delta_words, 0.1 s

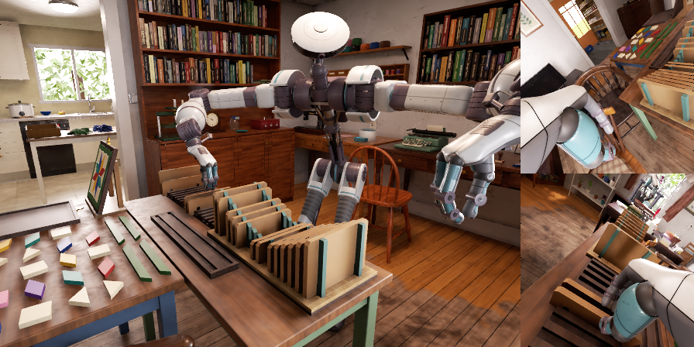R -223 380 1240, -1 100 0, 59 1 -80, 18, tips 19 40 153, 30 79 154, 6 79 155. L 355 207 515, 0 100 0, 97 0 23, 17, tips 19 -40 153, 30 -78 155, 6 -78 155. Base. Camera 487, 0 26 97, 100 1 0

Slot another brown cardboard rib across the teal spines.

R down 14 away 1 tipaway 0t500500501i500500500m500500500 L right 0 close 1t500500500i500500500m500500500 B500500500
